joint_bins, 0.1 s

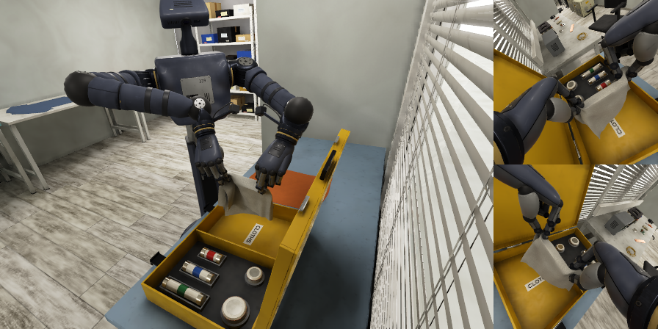R joints 101 22 -108 104 -124 71 -69, 566 -12 239, 5 20 -98, 97 -25 0, 0, tips 12 35 125, 25 46 124, 6 50 126, -10 43 56, -22 42 51. L joints 64 21 -45 68 74 -78 -15, 645 79 240, -16 -13 -98, -63 78 0, 0, tips 11 -43 123, 24 -48 125, 6 -57 124, -10 -43 56, -22 -42 51. Torso joints 754. Base. Camera 1177 -114 622, -84 24 -48, 31 95 -7

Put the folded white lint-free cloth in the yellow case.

125 127 125 126 124 127 133 0 128 128 128 128 128 128 128 128 128 128 128 128 128 128 128 128 123 127 117 129 130 117 0 128 128 128 128 128 128 128 128 128 128 128 128 128 128 128 128 128 128 128
